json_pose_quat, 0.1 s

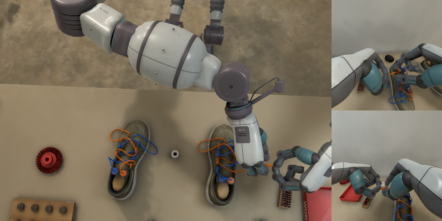R 862 240 220, 20 55 -81, 98 -8 18, 3, tips 21 41 153, 24 75 155, 9 54 93. L 865 278 187, -10 -66 -74, -99 -1 14, 0, tips 23 -48 133, 28 -65 136, 9 -56 79. Base. Camera 980 5 1023, -27 -6 -96, -16 99 -1
{"right": {"position": [0.862, 0.240, 0.220], "rotation": [0.133, -0.682, -0.664, -0.275], "gripper": 0.003, "thumb": [0.021, 0.041, 0.153], "index": [0.024, 0.075, 0.155], "middle": [0.009, 0.054, 0.093]}, "left": {"position": [0.865, 0.278, 0.187], "rotation": [0.296, 0.682, -0.637, 0.204], "gripper": 0.000, "thumb": [0.023, -0.048, 0.133], "index": [0.028, -0.065, 0.136], "middle": [0.009, -0.056, 0.079]}, "base": [0.000, 0.000, 0.000]}

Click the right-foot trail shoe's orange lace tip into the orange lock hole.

{"right": {"position": [0.863, 0.245, 0.214], "rotation": [0.135, -0.679, -0.668, -0.272], "thumb": [0.021, 0.041, 0.154]}, "left": {"thumb": [0.024, -0.054, 0.131], "index": [0.028, -0.061, 0.134]}}
